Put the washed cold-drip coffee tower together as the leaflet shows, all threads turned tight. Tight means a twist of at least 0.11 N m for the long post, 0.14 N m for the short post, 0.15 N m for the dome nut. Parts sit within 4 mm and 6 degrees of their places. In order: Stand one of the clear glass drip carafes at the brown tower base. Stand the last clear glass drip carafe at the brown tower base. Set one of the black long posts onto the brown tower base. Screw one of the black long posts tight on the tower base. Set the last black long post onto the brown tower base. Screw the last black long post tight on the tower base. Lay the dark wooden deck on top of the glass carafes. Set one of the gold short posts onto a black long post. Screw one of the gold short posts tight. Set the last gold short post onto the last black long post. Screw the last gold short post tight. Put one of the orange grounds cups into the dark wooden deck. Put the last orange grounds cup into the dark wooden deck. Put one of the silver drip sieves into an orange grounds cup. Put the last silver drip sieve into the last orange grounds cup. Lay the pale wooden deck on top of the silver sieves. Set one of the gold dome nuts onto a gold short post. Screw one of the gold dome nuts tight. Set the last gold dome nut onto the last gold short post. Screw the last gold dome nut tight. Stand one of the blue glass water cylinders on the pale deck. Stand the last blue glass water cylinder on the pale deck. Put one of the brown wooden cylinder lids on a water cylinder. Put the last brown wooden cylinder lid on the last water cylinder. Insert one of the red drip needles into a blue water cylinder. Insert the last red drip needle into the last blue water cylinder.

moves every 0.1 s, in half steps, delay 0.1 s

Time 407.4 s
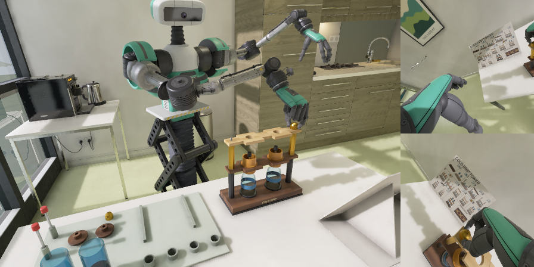C523 R581573439501600499563498422009t510530623i517563625m507545563r490542556l478541551e481540440 L629526526500600500438500578096t515512623i521394624m504394625r487393622l472396602e572516606

hold
Rt513537482i506465482
Rt506517495i502484495
Rt500499500i500501500e500490496
hold
Rt500499500i499502500
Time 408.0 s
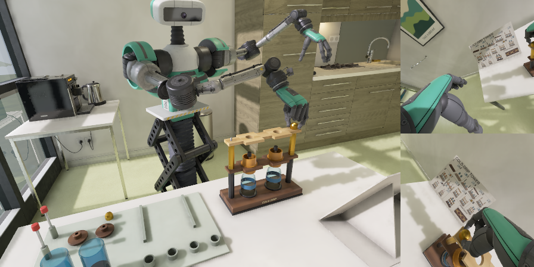C523 R581573439501600499563498422012t510528624i517565625m507545563r490543556l478542551e481539440 L629526526500600500438500578096t515512623i521394624m504394625r487393622l472396602e572516606

Rt500499500i500502500
Rt501496500i500504500m500500501
Rt503491500i500509500m500499505r500499502l500500503
Rt504493500i499507500m500498507r500498506l501498505
Rt503497500i499503500m499499507r500498504l501497506
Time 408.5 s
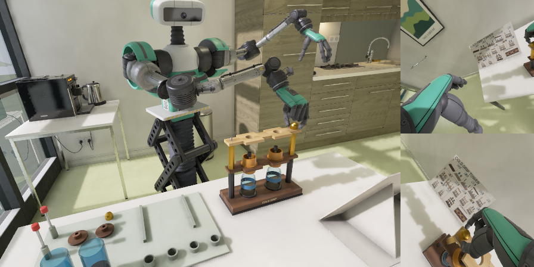C523 R580573439501600499562498422019t511523624i516570625m507544565r490543556l478542551e481539440 L629526526500600500438500578096t515512623i521394624m504394625r487393622l472396602e572516606

Rm499500506r500498506l500499503
Rr500499505l500500502
R499498502l500500502e500488496
R499484502m500500501
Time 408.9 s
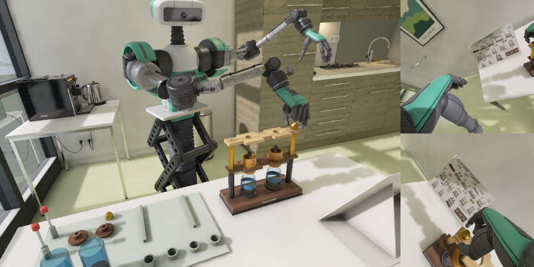C523 R580573439501600499562499422023t514520624i516573625m506543573r490540563l478540557e481539440 L629526526500600500438500578096t515512623i521394624m504394625r487393622l472396602e572516606

R500464500r500500501
R500456500t501500500l501500501
R498456499e502472496
R498470499e500474496
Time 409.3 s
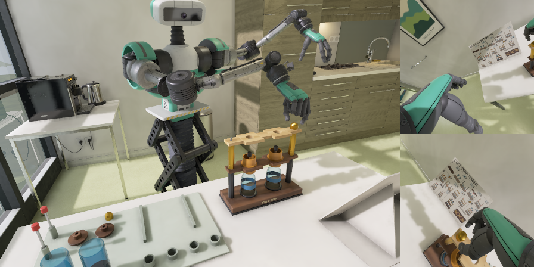C523 R580567439501600499562499422023t514520624i516573625m506543574r490540566l478540559e482535439 L629526526500600500438500578096t515512623i521394624m504394625r487393622l472396602e572516606

Rl500499501
R500500500
hold
hold
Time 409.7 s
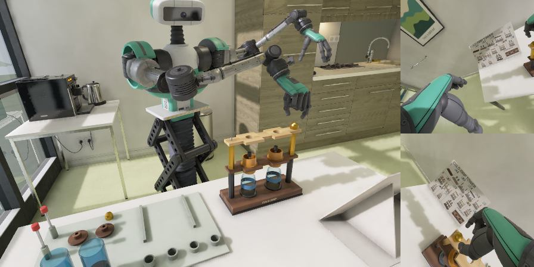C523 R580563439501600499562499422023t515520624i516573625m506543574r490540566l479539560e482531439 L629526526500600500438500578096t515512623i521394624m504394625r487393622l472396602e572516606

hold
Rt500500501i500501501m500501501
Rt500495502i500508502m500501508
Rt500484502i503518502m499506527
Rt500474500i506526499m498531546
Rt500474497i506522497m498554541
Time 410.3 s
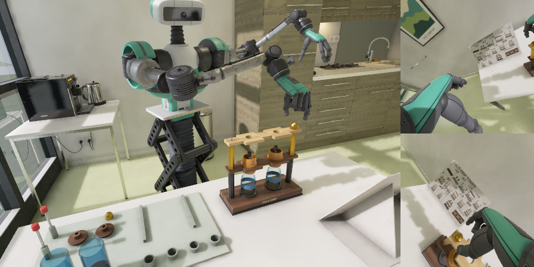C523 R580563439501600499562499422041t515510626i517587628m505545593r490540566l479539560e482531439 L629526526500600500438500578096t515512623i521394624m504394625r487393622l472396602e572516606

Ri505514497m501550522
Ri503506498m502534504
Rm502516500
hold
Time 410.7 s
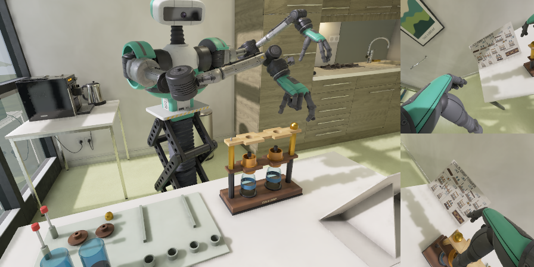C523 R580563439501600499562499422096t515489623i523604625m506601625r490540566l479539560e482531439 L629526526500600500438500578096t515512623i521394624m504394625r487393622l472396602e572516606

hold
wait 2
R500480500t500507502i500501500m500498500
R500460500t500513502i500495500m500492500e502470496
R500440500t500516501i500491500m500488500e503444495
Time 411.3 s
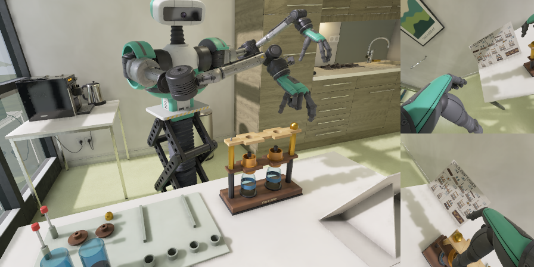C523 R580562439501600499562499422096t515489623i523601626m506606625r490540566l479539560e482531439 L629526526500600500438500578096t515512623i521394624m504394625r487393622l472396602e572516606

R496428498t500512500i501490499m500488500e501430494
R489412495t500509499i501491499m500488500e495440496
R476412491t500511500i500490500m500488500e489456491
R446442479500508500500t500514500i500487500m500488500e466476469
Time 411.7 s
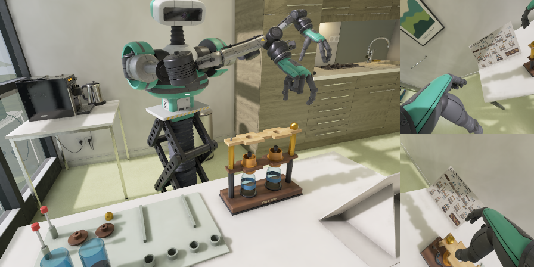C523 R579546439501600499562498422069t515506624i524590625m506592625r490540566l479539560e482518438 L629526526500600500438500578096t515512623i521394624m504394625r487393622l472396602e572516606

R416486468500516500500t500512500i500488500m500488500
R406518465500520500500t500499500i500493500
R406542465502520501500t501509499i499496500m500494499r500500499l500501499
R408552466501522503500t500499500i500498500m500498500r500500501
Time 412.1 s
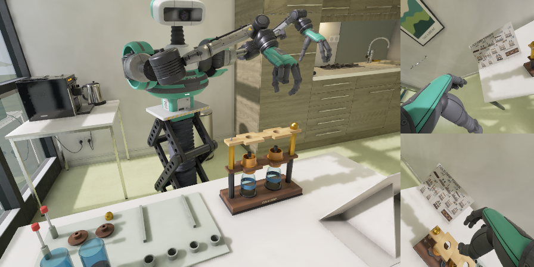C523 R564541433502600498554498416043t515519624i524576625m506577625r490540566l479539560e471517429 L629526526500600500438500578096t515512623i521394624m504394625r487393622l472396602e572516606

R407552468501522503500t500503500i500497500m500497500
R407552468501522503500t501510498i500493499m500493499r500500499e424530469
R408554466501522503500t502526493i499486497m500486496r500500497l500500498e422524473
R407554468501522503500t500503500i500498500m500498500r499500500l500500501
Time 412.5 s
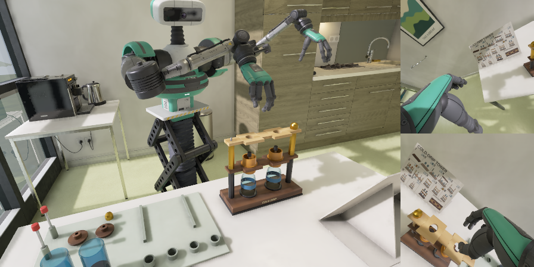C523 R544552426501600499540498408035t515522624i523572625m506572625r490540566l478540559e455525420 L629526526500600500438500578096t515512623i521394624m504394625r487393622l472396602e572516606

R406554470501522503500t499490502i501505501m500505501r500500501
R408550471500522500500
R407550473500522500500m500504501
R406550474501522503500i500501500e414514500
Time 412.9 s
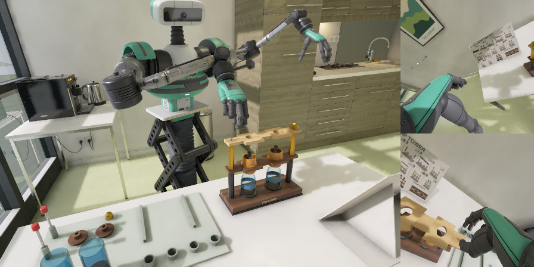C523 R524563420501600499525499403032t515524624i524571625m506571625r490540566l478540560e437531417 L629526525500600500438500578096t515512623i521394624m504394625r487393622l472396602e572516606

R405550476501522503500e414508505
R407550477499522502500e412508510
R406550479500520500500e413506517
R405548481502520501500e415498522
